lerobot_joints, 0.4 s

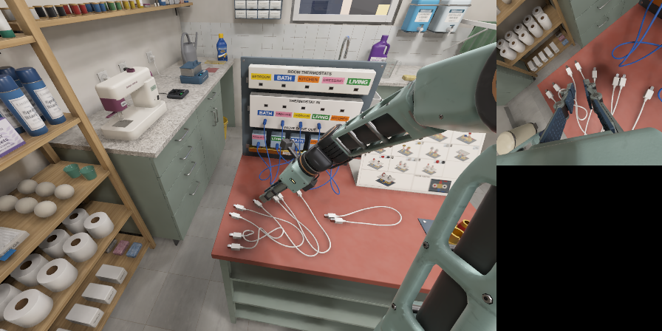R joints 24 16 30 122 39 38 -91, 461 162 140, 16 52 -84, 92 -40 -7, 23. Torso joints 370. Base. Camera 4 149 636, 76 13 -64, 17 -99 0
{"j1.pos": 24.0, "j2.pos": 16.1, "j3.pos": 29.7, "j4.pos": 122.2, "j5.pos": 38.5, "j6.pos": 37.9, "j7.pos": -91.2, "grip.pos": 17, "t1.pos": 370.0, "forward.pos": 0.0, "left.pos": 0.0, "turn_left.pos": 0.0}

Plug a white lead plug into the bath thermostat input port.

{"j1.pos": 23.4, "j2.pos": 18.2, "j3.pos": 36.3, "j4.pos": 130.9, "j5.pos": 37.9, "j6.pos": 34.3, "j7.pos": -109.1, "grip.pos": 17, "t1.pos": 370.0, "forward.pos": 0.2, "left.pos": 0.0, "turn_left.pos": 0.0}
